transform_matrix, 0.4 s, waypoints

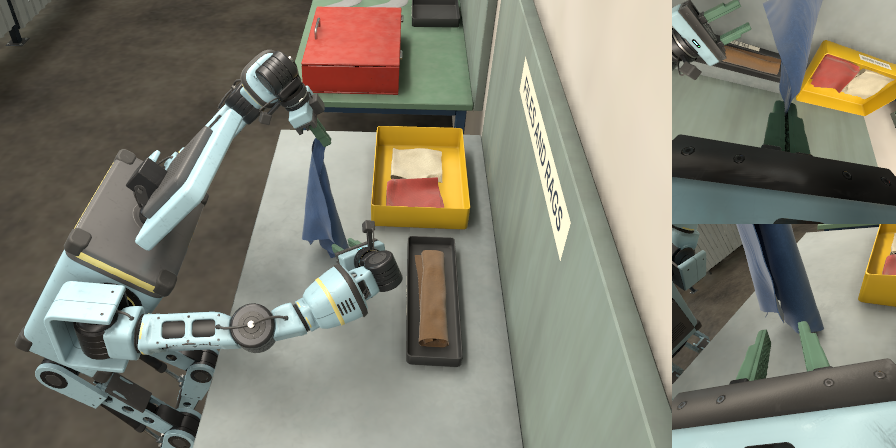R 583 72 153, -50 78 -38, 84 54 0, 34. L 535 174 400, 48 8 -88, -9 99 5, 2. Base. Camera 706 -1137 1276, -9 75 -65, 100 9 -3
right matrix: -0.207 0.842 -0.498 0.583 0.324 0.539 0.777 0.072 0.923 -0.001 -0.385 0.153; gripper: 0.034
left matrix: -0.875 -0.091 0.475 0.535 -0.057 0.995 0.084 0.174 -0.480 0.046 -0.876 0.400; gripper: 0.002
base: 0.000 0.000 0.000

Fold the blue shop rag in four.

right matrix: -0.207 0.842 -0.498 0.574 0.324 0.539 0.777 0.082 0.923 0.000 -0.385 0.149; gripper: 0.026
left matrix: -0.876 -0.090 0.475 0.535 -0.056 0.995 0.084 0.174 -0.480 0.047 -0.876 0.400; gripper: 0.001
